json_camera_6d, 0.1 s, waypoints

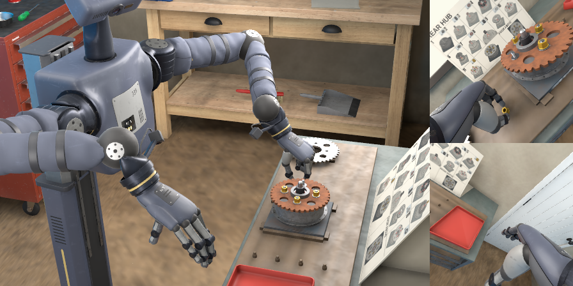R -61 190 1166, 4 88 48, 91 17 -38, 96, tips 15 -12 123, 21 106 124, 4 106 125, -13 107 122, -28 104 102. L 229 105 1747, 4 88 48, -87 -21 45, 8, tips 16 -31 124, 17 -62 125, 7 -45 63, -10 -43 56, -22 -42 51. Base. Camera 1826, -4 -88 -48
{"right": {"position": [-0.061, 0.190, 1.166], "rotation": [0.417, -0.448, 0.791, 0.908, 0.171, -0.382], "gripper": 0.096, "thumb": [0.015, -0.012, 0.123], "index": [0.021, 0.106, 0.124], "middle": [0.004, 0.106, 0.125], "ring": [-0.013, 0.107, 0.122], "little": [-0.028, 0.104, 0.102]}, "left": {"position": [0.229, 0.105, 1.747], "rotation": [-0.499, 0.428, -0.754, -0.866, -0.210, 0.454], "gripper": 0.008, "thumb": [0.016, -0.031, 0.124], "index": [0.017, -0.062, 0.125], "middle": [0.007, -0.045, 0.063], "ring": [-0.010, -0.043, 0.056], "little": [-0.022, -0.042, 0.051]}, "base": [0.000, 0.000, 0.000]}

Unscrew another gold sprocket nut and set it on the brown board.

{"right": {"position": [-0.062, 0.190, 1.166], "rotation": [0.417, -0.449, 0.791, 0.908, 0.171, -0.382], "gripper": 0.096, "thumb": [0.015, -0.012, 0.123], "index": [0.021, 0.106, 0.124], "middle": [0.004, 0.106, 0.125], "ring": [-0.013, 0.107, 0.122], "little": [-0.028, 0.104, 0.102]}, "left": {"position": [0.224, 0.057, 1.705], "rotation": [-0.574, 0.407, -0.710, -0.818, -0.247, 0.520], "gripper": 0.009, "thumb": [0.015, -0.029, 0.124], "index": [0.016, -0.065, 0.126], "middle": [0.007, -0.044, 0.069], "ring": [-0.010, -0.041, 0.061], "little": [-0.021, -0.040, 0.055]}, "base": [0.000, 0.000, 0.001]}
